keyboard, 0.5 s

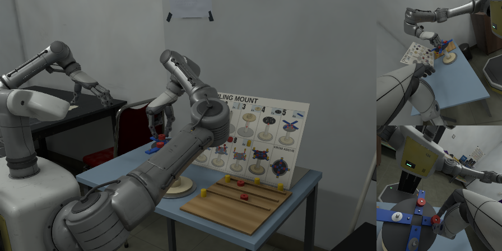R -112 424 1209, 0 100 0, -94 0 -34, 8, tips 16 34 134, 16 67 135, 7 49 68, -11 47 61. L -412 377 1430, 0 100 0, -93 0 38, 104, tips 6 35 118, 25 -136 118, 7 -137 118, -12 -138 114. Base. Camera 611, -1 31 95, 100 5 0

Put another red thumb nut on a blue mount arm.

R> d1 w1 e21 x8 thumb 0 -1 0 index 1 0 0
